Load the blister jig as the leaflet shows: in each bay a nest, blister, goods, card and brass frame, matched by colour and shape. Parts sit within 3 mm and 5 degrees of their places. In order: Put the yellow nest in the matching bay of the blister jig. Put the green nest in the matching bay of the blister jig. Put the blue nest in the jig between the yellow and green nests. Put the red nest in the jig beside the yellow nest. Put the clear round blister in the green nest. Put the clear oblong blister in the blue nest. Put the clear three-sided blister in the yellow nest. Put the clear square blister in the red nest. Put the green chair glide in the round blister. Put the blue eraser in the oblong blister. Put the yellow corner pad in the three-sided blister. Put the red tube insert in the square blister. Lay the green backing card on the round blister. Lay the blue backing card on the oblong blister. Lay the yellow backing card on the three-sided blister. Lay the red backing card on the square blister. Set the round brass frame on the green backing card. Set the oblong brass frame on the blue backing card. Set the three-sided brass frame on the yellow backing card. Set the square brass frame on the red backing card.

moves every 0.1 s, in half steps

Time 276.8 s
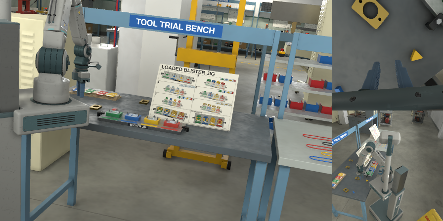C515 R403625739500600500555500416027e389488700

R387502545
R385504545500498500500
R387506545502496501500
R390510544
R395516542499498502500
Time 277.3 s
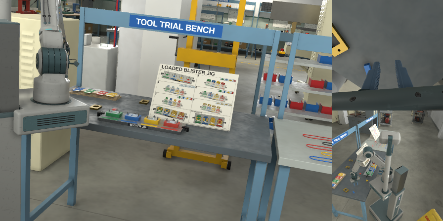C515 R372627752500600500556500417027e371494703

R405524537
R433528526
R462528516
R485518507
hold
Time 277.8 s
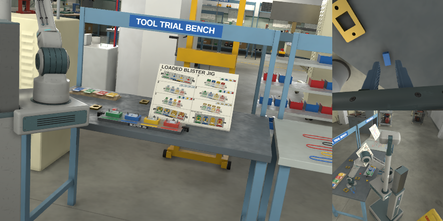C515 R359633757500600500557500418027e361501708

hold
hold
hold
R496518499500490500500
R494538498500480500500
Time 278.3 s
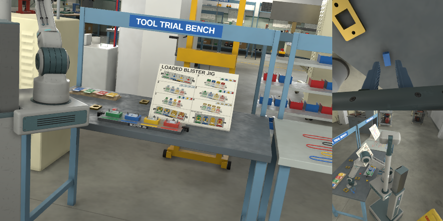C515 R359636756500600500561500421027e361502709

R496544500500482500500
R497536501
R500520500502498501500
hold
hold
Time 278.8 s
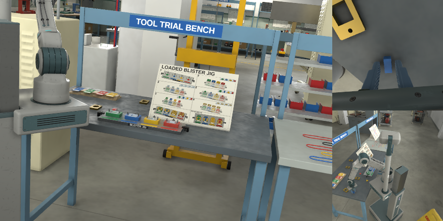C515 R358642757500600500565500424027e361506714

hold
R500500500500500500481
hold
hold
hold
R501496498500500500494
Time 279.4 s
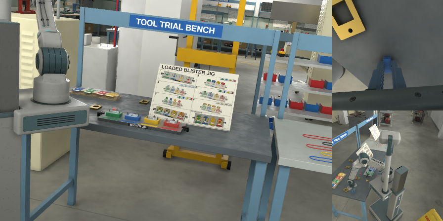C515 R358642757500600500565500424013e361506714

R501476498
R504454500
R517440494500498500500
R540438485500496500500
R574446474500492500500e544454463
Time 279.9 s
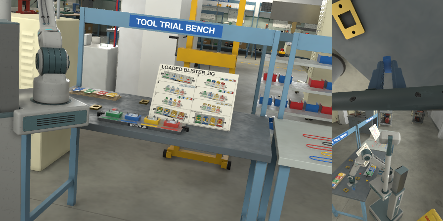C515 R364629755500600501567501426013e365498707

R601458463498486499500
R616470458498482499500
R623480456500480500500
R624486455500480500500
R622490454500480500500
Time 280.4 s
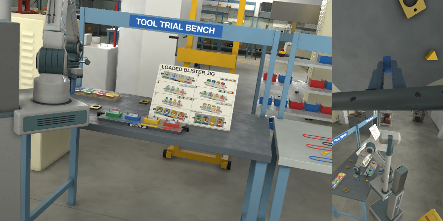C515 R396622743499600500579501439013e385488699

R623496456499480497500
R623498456499480497500
R624498455500480500500
R624500455500480500500
R624502455500480500500
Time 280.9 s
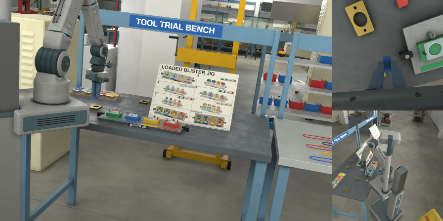C515 R429622731499600500589501455013e405486695

R623502456501480498500
R623502456501478498500
R624504455500478500500
R624508455500482500500
R617512456501484498500
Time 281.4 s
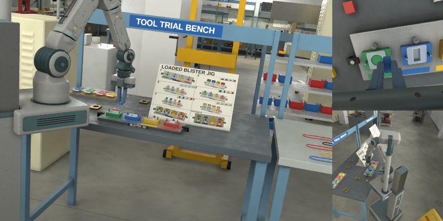C515 R462623718499600500596501472013e426489689

R598518462501488498500
R574524472499492497500
R542534486
R514538497500500500500
R502524501
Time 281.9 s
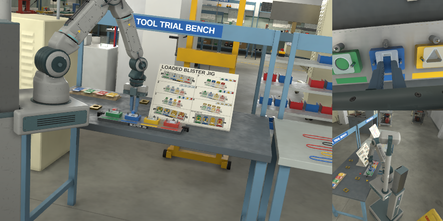C515 R476631713500600500597500477013e439496688

R500508500
hold
hold
R500502500500496500500
R498502499500494500500
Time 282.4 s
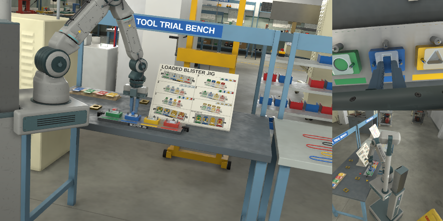C515 R475632713500600500598500478013e440496689

R498506499500496500500
R500510500
R500512500
R500512500
R500510500
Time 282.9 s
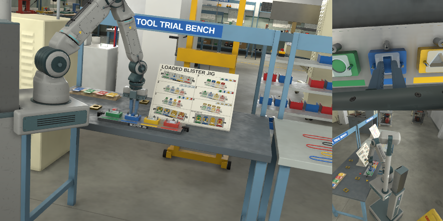C515 R475635713500600500598500479013e442498690

R500508500
hold
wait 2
R500500500500500500510
R500500500500500500505
hold
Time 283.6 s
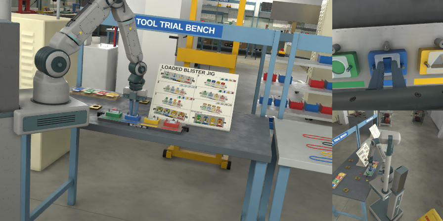C515 R475635713500600500598500479015e442499690

hold
hold
hold
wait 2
R500480500
R496460500500498500500
